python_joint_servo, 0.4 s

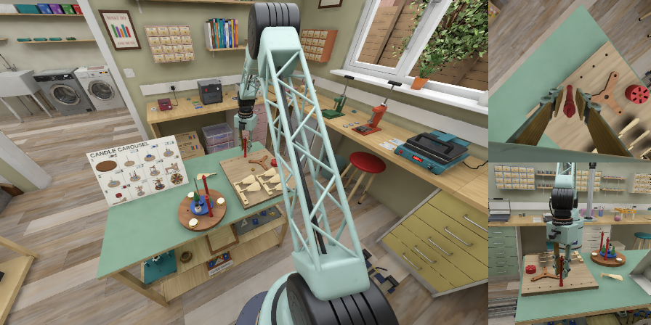R joints 15 49 85 0 45 36, 890 -225 101, 0 0 -100, -77 -64 0, 34. Torso joints 180. Base. Camera 56 174 758, 69 -32 -65, -42 -91 0
arm.servo_j([0.256, 0.861, 1.490, 0.000, 0.789, 0.623])
arm.gripper.move(0.034)
torso.move(0.180)
base.move(0.000, 0.000, 0.000)

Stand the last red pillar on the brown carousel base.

arm.servo_j([0.256, 0.862, 1.490, 0.001, 0.789, 0.616])
arm.gripper.move(0.008)
